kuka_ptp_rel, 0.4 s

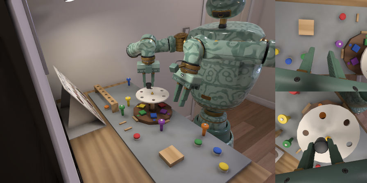R joints 89 43 -67 115 142 -138 -104, 444 -188 190, 0 -1 -100, -73 68 0, 30. L joints 112 25 -93 99 118 -97 -98, 529 58 217, 26 -11 -96, -38 -93 0, 31. Torso joints 286. Base. Camera 1019 376 550, -59 -67 -45, -73 68 -5

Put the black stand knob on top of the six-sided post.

R: PTP_REL {A1 -2.20, A2 -2.14, A3 0.06, A4 0.90, A5 -2.71, A6 0.78, A7 -0.45}
R: GRIP(18.5)
L: PTP_REL {A1 0.00, A2 0.06, A3 0.01, A4 0.07, A5 -0.01, A6 0.01, A7 0.01}
